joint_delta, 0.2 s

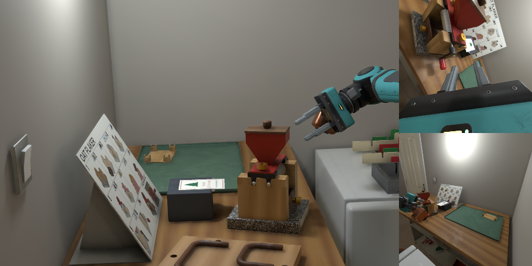R joints 71 -21 119 65 89 10, 372 -286 187, 85 33 -42, 48 -14 86, 37. Base. Camera 557 1390 616, 5 -97 -25, -100 -4 -5

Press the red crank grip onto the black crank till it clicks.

done
